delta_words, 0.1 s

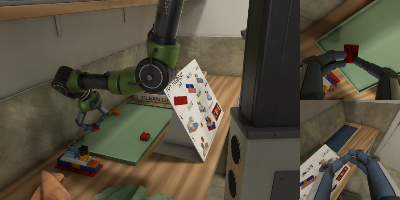R 392 174 1069, -25 56 79, 96 6 26, 0, tips 0 -4 145, 12 4 146, -12 5 146. L -242 471 889, 0 100 10, 87 -5 49, 14, tips 0 16 129, 12 -16 131, -12 -15 130. Base. Camera 544, -2 38 93, 100 4 0

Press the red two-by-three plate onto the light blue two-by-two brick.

R right 0t500501500i500500500m500499500 L left 30 up 12 near 76 tipnear 3 ccw 18 tipright 1 close 14t500487492i500511495m500510495 B500500500
